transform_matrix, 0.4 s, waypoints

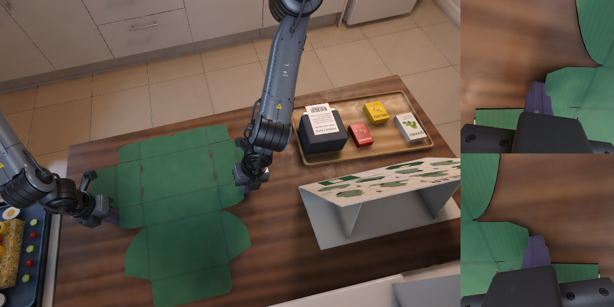R 512 -185 796, 2 19 -98, 5 -98 -19, 0. L 491 225 796, 4 -19 -98, 4 -98 19, 0. Base. Camera 806 183 1594, -49 2 -87, 16 98 -7
right matrix: 0.998 0.053 0.019 0.512 0.048 -0.981 0.189 -0.185 0.029 -0.188 -0.982 0.796; gripper: 0.000
left matrix: 0.998 0.043 0.043 0.491 0.051 -0.981 -0.187 0.225 0.034 0.189 -0.981 0.796; gripper: 0.000
base: 0.000 0.000 0.000

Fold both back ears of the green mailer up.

right matrix: 0.998 0.061 0.006 0.511 0.051 -0.878 0.477 -0.173 0.034 -0.476 -0.879 0.823
left matrix: 0.998 0.026 0.055 0.492 0.049 -0.879 -0.474 0.211 0.036 0.476 -0.879 0.823
base: 0.000 0.000 -0.001
